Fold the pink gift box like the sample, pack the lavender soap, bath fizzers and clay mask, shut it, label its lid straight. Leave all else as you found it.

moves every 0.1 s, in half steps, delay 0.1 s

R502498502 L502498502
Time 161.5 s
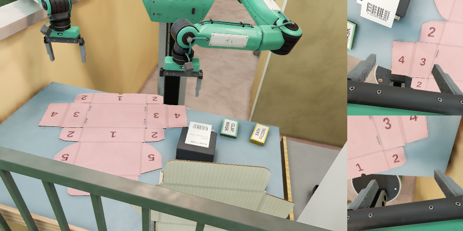C538 R406627487501600500400501501110e348573561 L512632446501600500400501502110e600587476

hold
Re499486494
hold
Re499484494
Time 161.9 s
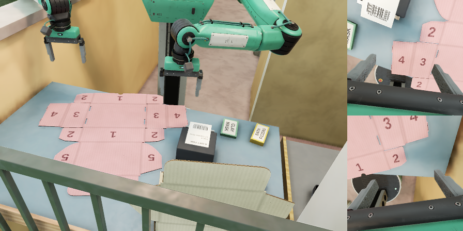C538 R406627487501600500400501501110e348570560 L512632446501600500400501502110e600587476

hold
R500496502e499488496
Re499488496
hold
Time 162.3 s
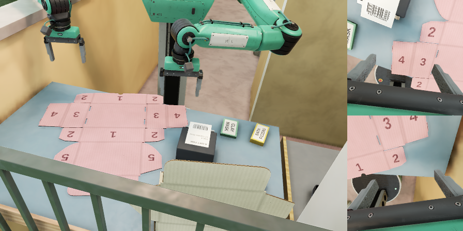C538 R406627487501600500400501501110e348567560 L512632446501600500400501502110e600587476

Re499492494
hold
Re499490494
hold
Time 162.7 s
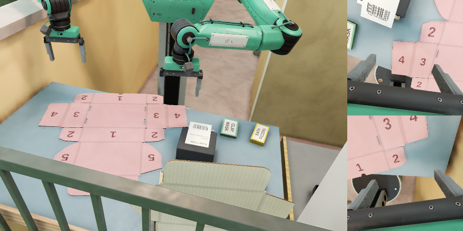C538 R406628487501600500400501501110e347565560 L512632446501600500400501502110e600587476

hold
Re499492496 Le498502498
hold
hold
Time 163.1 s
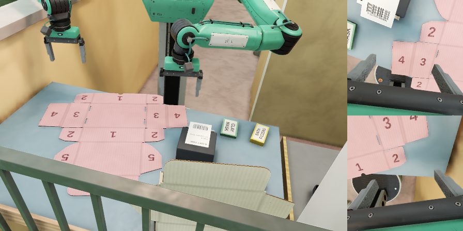C538 R406627487501600500400501501110e347563560 L512632446501600500400501502110e600587476

Re501490494 Le500500500
hold
hold
Re501492496 Le498500498
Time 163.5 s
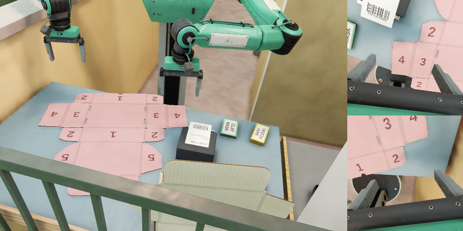C538 R406627487501600500400501501110e347562559 L512632446501600500400501502110e600587476

hold
hold
hold
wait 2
R508498501500502498500
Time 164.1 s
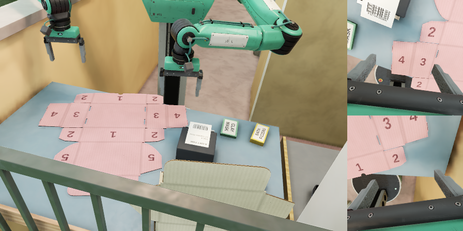C538 R406627487501600500400501501110e347561559 L512632446501600500400501502110e600587476

R516500500501506494500
R526500498502508488500
R534500497504512483500
R544500496507516481500
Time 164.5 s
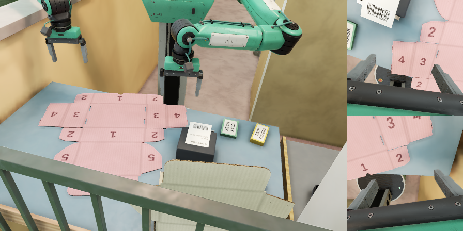C538 R410628486508600501401508506110e348561558 L512632446501600500400501502110e600587476

R552498495509518477500
R559496491510522472500
R567492490514528470500e504498469
R573486485515532465500e507496465
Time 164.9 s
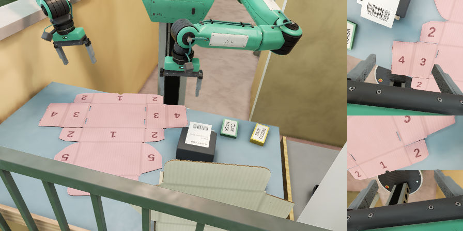C538 R421628484527596506406525523110e348561552 L512632446501600500400501502110e600587476

R578478481519536463500e507500467
R581472476523540462500e508500460
R585468470526544460500e508496460
R583460462530548457500e512502460
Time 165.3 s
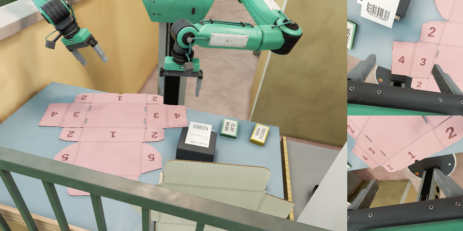C538 R438623479555583509427543553110e350560544 L512632446501600500400501502110e600587476

R582454452536552458500e513500454
R576450440542554457500e515498451
R571446429546558457500e517498451
R563448420550560456500e519500451
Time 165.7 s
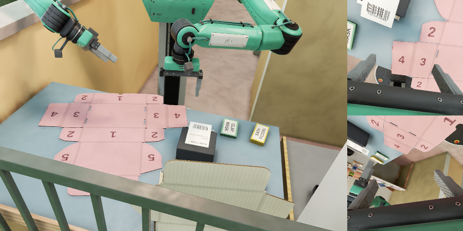C538 R455613467581559502470538588110e353560535 L512632446501600500400501502110e600587476

R554448409556562457500e521502450
R542452399560564457500e523500450 Le498502500
R531460390563566459500e523496450
R520472384567566458500e527498448
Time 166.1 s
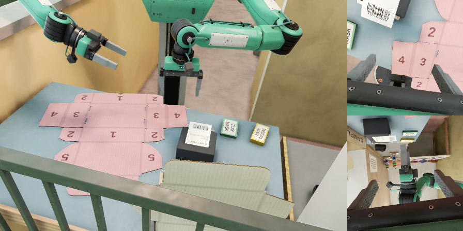C538 R466603445592533481522496597110e358559524 L512632446501600500400501502110e600587476

R507484384571566457500e529498449 Le500500500
R497498385573568459500e529498449
R488512389573568461500e533496451 Le498498498
R481526396573566461500e535496450 Le498500498
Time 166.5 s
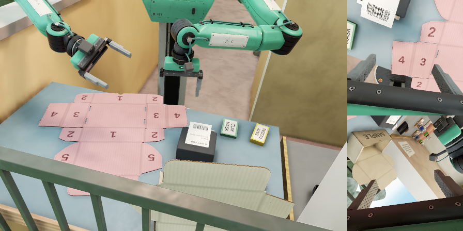C538 R466601419584524451552437558110e364558513 L512632446501600500400501502110e600586476

R474538405573566461500
R470548417573568463500
R468556434572568465500
R470560448570566468500e540492456 Le500500500
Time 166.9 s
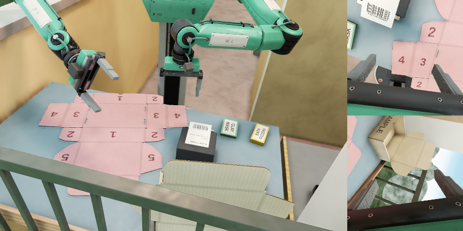C538 R460611399562537431540409488110e372556504 L512632446501600500400501502110e600586476

R472566464568564468500
R474566477564562470500
R477564491563562475500e545488459
R478560501562564479500e549482459
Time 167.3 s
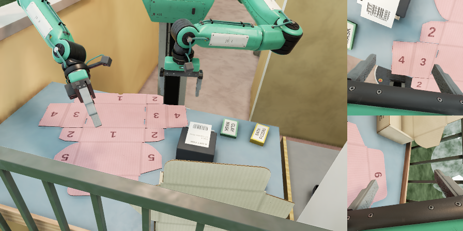C538 R454626392540561432499426433110e379555496 L512632446501600500400501502110e600586476

R479554511560564485500e551486458
R483546519557562490500e549488463
R486534526554558494500e547494465
R488524530548554499500e546494469
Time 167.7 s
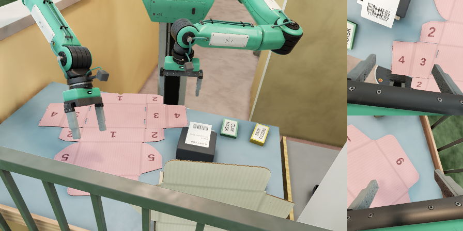C538 R449638394519585451454464419110e389552489 L512632446501600500400501502110e601586476

R495514533543548502500e546490471
R499508535537542503500e541492476
R501502536533538503500e537494478
R505496534529534502500e532500481
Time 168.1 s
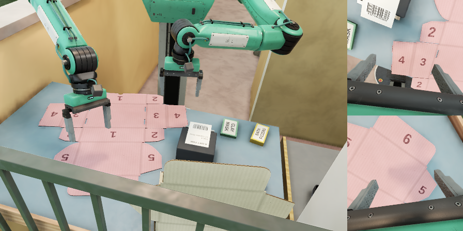C538 R448641401506597477427488432110e396549484 L513632446501600500400501502110e601586476

R506494529525528502500e530500484
R506494527523522503500e526502486
R507492521519518503500e526502486
R507494517512514502500e521502489
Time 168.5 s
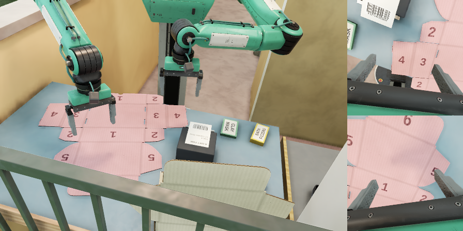C538 R449640407501600495415498447110e401548482 L513632446501600500400501502110e601586476

R504496514508510501500
hold
hold
hold
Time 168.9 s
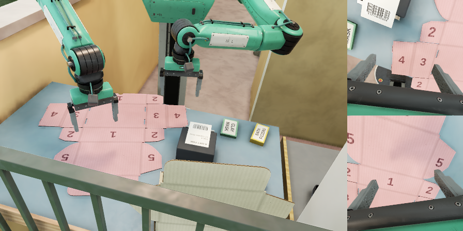C538 R450640409500600500412500452110e402548481 L513632446501600500400501502110e601586476

hold
R503496504
hold
R501496504
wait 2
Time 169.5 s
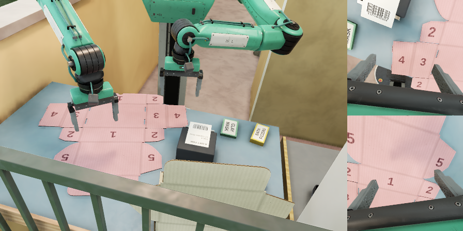C538 R450640409500600500412500452110e402547481 L513632446501600500400501502110e601586476

hold
B500502495
B499508482
B498515467
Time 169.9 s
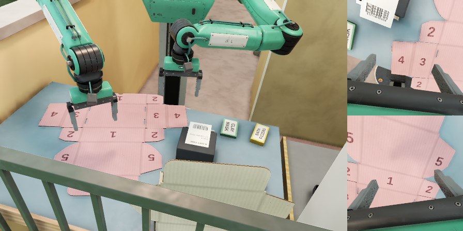C538 R447640411500600500411500454110e401547484 L510632446501600500400501504110e599586474

R503496504 B498521453
B498525443
B498529435
B498531432
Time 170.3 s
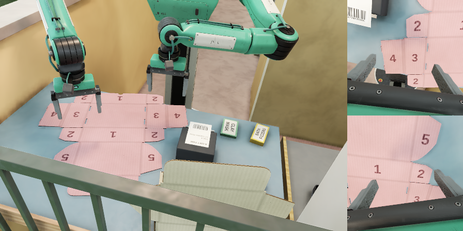C538 R429640424500600500405500470110e396547504 L498632449501600500402501521110e590586461

B498530431
B498528435
B498525443
B498520455
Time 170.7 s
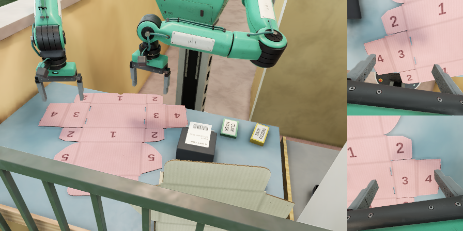C538 R412640444500600500401500489110e394547529 L483632454501600500408501540110e576586448

B498514468
B499507483
hold
hold
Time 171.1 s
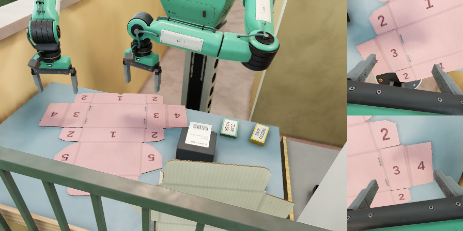C538 R407640450500600500400500495110e395547536 L479632456501600500411501546110e571586444

hold
hold
hold
R494518475500500500460 L501510494498516502460
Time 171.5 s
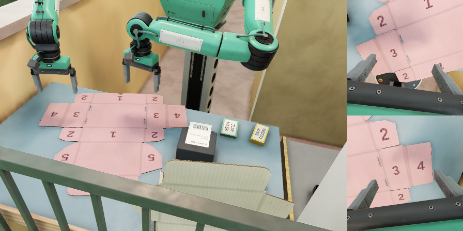C538 R407640450500600500400500495110e395547536 L479632456501600500411501546110e571586444

R486540445500500500460 L500520484497532505500
R485550436502498500460 L501526480497536507500
R485548438500498502460 L501526480497536507500
R492552445498500502460 L501524482497538507500
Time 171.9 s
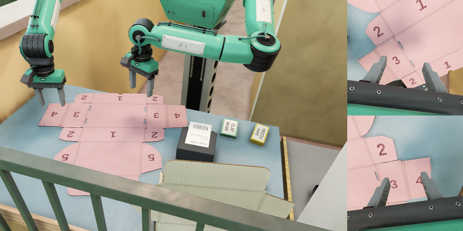C538 R403650437501600501400501494039e404560525 L479637452496600498426498567070e574588444

R501558453498500500461 L502522484495538507500
R514566468e570570451 L502524484495536505500
R521568481 L499524482497536505500
R515540492 L499524482497536507500
